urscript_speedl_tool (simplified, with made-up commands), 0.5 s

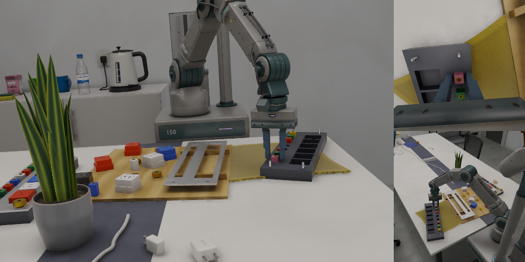R 183 307 1032, 0 100 0, -92 0 38, 27. Base. Camera 355, -2 22 98, 100 7 0

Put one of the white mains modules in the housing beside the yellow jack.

speedl(in_tool([0.005, 0.046, -0.063, 0.00, 0.00, 0.12]), a=5)
rq_move(126)
set_base([0.000, 0.000, 0.000])
